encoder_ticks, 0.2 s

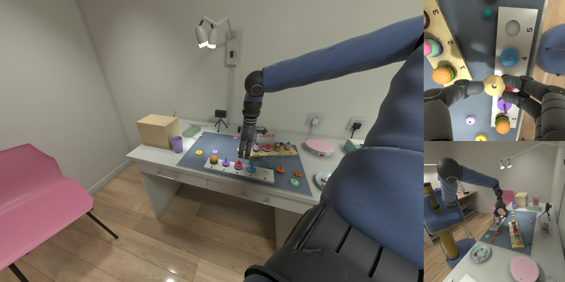R joints -1 121 -3 128 -66 21 7, 499 -561 92, 1 0 -100, -57 82 0, 31, tips 0 -29 159, 15 25 160, -15 25 160. Torso joints 445. Base. Head -37 31. Camera 124 -63 534, 68 -52 -52, -60 -80 0
2035,3429,2013,3500,1296,2289,2128,31,0,-29,159,15,25,160,-15,25,160,445,0,0,2048,1625,2400

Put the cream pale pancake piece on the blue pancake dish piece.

2099,3451,1928,3546,1327,2286,2133,16,0,-26,158,15,22,159,-15,22,159,445,0,0,2048,1626,2401
